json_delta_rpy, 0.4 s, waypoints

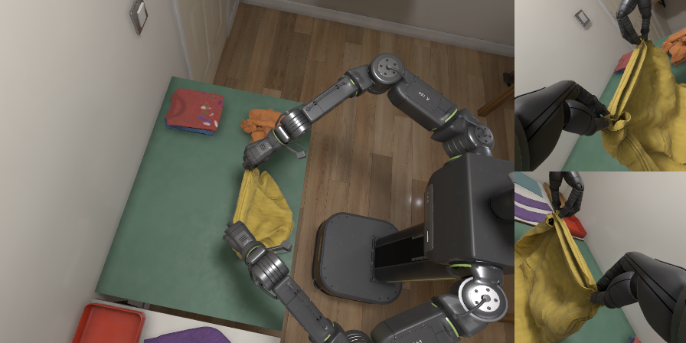R 658 -61 243, 19 16 -97, 74 62 25, 1, tips 10 32 105, 14 45 106, 4 46 107, -11 39 103, -23 40 92. L 659 144 243, 19 -16 -97, -74 63 -24, 0, tips 11 -37 104, 20 -47 106, 3 -49 105, -10 -39 101, -24 -42 91. Base. Camera 634 301 1155, 1 -36 -93, -98 -19 7

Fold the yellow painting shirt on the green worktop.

{"right": {"position": {"x": -25.3, "y": -4.4, "z": -0.5}, "rotation": {"roll": -0.1, "pitch": 0.1, "yaw": 0.0}, "grip": 0.00, "thumb": {"thumb_x": 4.7, "thumb_y": 23.8, "thumb_z": -9.5}, "index": {"index_x": 2.1, "index_y": -14.1, "index_z": -5.6}, "middle": {"middle_x": 0.1, "middle_y": -8.0, "middle_z": -4.1}, "ring": {"ring_x": 0.3, "ring_y": -0.9, "ring_z": -0.4}, "little": {"little_x": 0.1, "little_y": 0.0, "little_z": 0.0}}, "left": {"position": {"x": -25.6, "y": -3.8, "z": 0.4}, "rotation": {"roll": 0.0, "pitch": 0.1, "yaw": -0.1}, "thumb": {"thumb_x": 3.6, "thumb_y": -16.5, "thumb_z": -7.2}, "index": {"index_x": -2.7, "index_y": 12.8, "index_z": -5.0}, "middle": {"middle_x": 0.6, "middle_y": 5.0, "middle_z": -2.0}, "ring": {"ring_x": 0.0, "ring_y": 0.1, "ring_z": -0.1}}, "base": {"forward": 21.7, "left": 3.4, "turn_left": -0.1}}
